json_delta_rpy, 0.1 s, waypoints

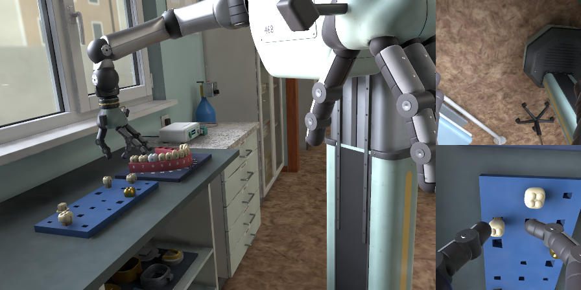R 427 -494 115, 0 0 -100, -78 63 0, 32, tips 0 -26 145, 23 102 129, 0 24 147, -23 102 129. L 354 433 312, 0 0 -100, 0 -100 0, 126, tips 0 76 145, 23 -74 147, 0 -74 147, -23 -74 147. Base. Camera 613 668 403, -41 -88 -24, -90 43 -7

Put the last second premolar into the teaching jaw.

{"right": {"position": {"x": 37.0, "y": 17.2, "z": -16.9}, "rotation": {"roll": -0.1, "pitch": -0.6, "yaw": -6.1}, "grip": 0.26, "thumb": {"thumb_x": 0.0, "thumb_y": -0.6, "thumb_z": -0.1}, "index": {"index_x": 0.0, "index_y": -0.5, "index_z": 0.1}, "middle": {"middle_x": 0.0, "middle_y": -0.5, "middle_z": -0.1}, "ring": {"ring_x": 0.0, "ring_y": 0.0, "ring_z": 0.1}}, "left": {"position": {"x": -0.8, "y": -0.2, "z": 0.2}, "rotation": {"roll": -0.1, "pitch": -0.1, "yaw": 0.0}}, "base": {"forward": 0.1, "left": 0.5, "turn_left": 0.1}}
